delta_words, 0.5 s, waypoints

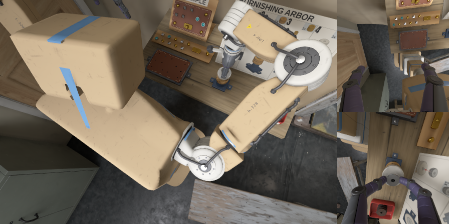R 143 708 380, 0 100 0, 34 0 94, 25, tips 0 -21 146, 0 21 146. L -278 489 545, 0 100 0, 85 0 -53, 126, tips 0 75 146, 0 -74 147. Base. Camera 848, -13 95 28, 99 14 0

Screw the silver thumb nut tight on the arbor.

R up 1 tipaway 1 cw 6 close 15t500513496i500482494 L right 0 B500500500
